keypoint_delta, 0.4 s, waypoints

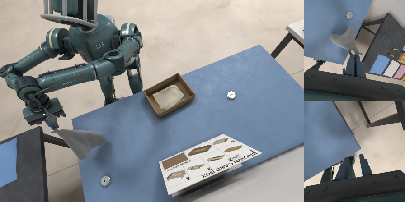R -653 844 326, 0 100 0, -100 0 -4, 28. L -462 573 177, -19 94 -29, -79 -32 -53, 3. Base. Camera 1776, -10 90 42, 99 11 0

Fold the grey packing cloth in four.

R500500500 L501502496493500503506502498 B500500500
